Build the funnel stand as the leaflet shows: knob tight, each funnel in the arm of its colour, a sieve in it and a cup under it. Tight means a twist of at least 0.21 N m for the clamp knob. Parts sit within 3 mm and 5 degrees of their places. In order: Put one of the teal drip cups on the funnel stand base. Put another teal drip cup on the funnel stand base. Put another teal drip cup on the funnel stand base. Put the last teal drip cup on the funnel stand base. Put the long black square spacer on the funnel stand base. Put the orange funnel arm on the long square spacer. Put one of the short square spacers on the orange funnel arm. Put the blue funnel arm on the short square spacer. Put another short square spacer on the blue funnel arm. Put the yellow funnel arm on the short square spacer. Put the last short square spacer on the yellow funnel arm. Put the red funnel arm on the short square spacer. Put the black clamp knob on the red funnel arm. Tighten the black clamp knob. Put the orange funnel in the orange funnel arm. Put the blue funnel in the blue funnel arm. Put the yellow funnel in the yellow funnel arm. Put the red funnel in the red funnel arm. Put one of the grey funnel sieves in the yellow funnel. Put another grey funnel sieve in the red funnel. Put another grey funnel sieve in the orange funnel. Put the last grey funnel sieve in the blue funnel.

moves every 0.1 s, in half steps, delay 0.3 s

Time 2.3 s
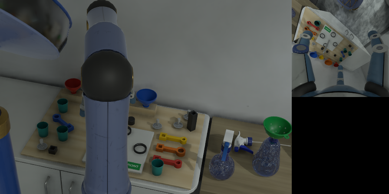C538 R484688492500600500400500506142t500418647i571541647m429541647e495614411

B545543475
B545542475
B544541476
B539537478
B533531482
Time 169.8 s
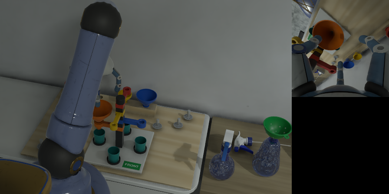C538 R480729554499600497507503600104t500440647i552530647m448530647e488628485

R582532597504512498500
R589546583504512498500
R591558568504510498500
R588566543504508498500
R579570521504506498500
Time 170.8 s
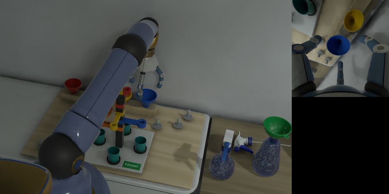C538 R517751585499600499521501598104t500440647i552530647m448530647e503663509

hold
R502506498500502498500t500506500i496498500m504498500
R506514498
R506520498502500498500i496498500m504498500
R506522498t500500499
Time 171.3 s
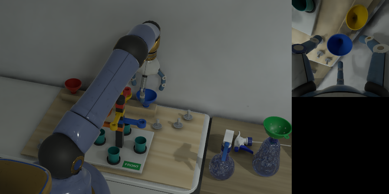C538 R518752585500600500522500598102t500441647i551530647m449530647e504663509

R504518498t500503500i493496500m506496500
R502514498t500501500i499499500m501499500
R500508500t500502500i495497500m505497500
Rt500499500i502501500m498501500
hold
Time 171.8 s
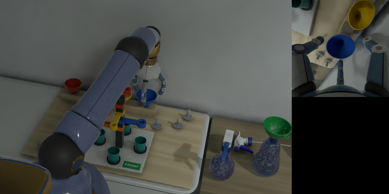C538 R519757584500600501522499598089t500447647i545526647m455526647e505665509

hold
Rt500506500i494496500m506497500
Rt500512500i490494500m510494500
Rt500512500i490494500m510494500
Rt500502499i497498499m503498499
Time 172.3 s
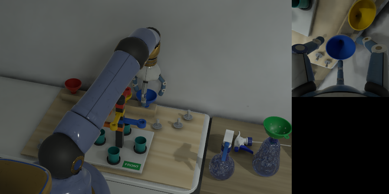C538 R519757584501600501522499598089t500447647i545526647m455526647e504665510

Rt500505499i492495498m508495498
Rt500509498i486492497m514492497
R500488500t500511498
R500466500
R500438494500502500500m513492498
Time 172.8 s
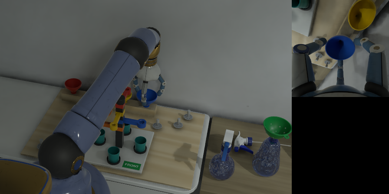C538 R519757584500600501522499598077t500453646i540523646m460523646e504665510

R499410486t500510499
R497396464500506500500e498428456
R494394436498508500500e499410434
R493406410498510500500
R492422392498512502500
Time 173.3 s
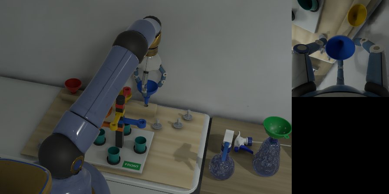C538 R519740581501600501524499597077t500453646i540523646m460523646e503654504

R491438378498514502500
R491452368498514502500
R489466369498512502500
R491482376498510502500
R492496398496506502500
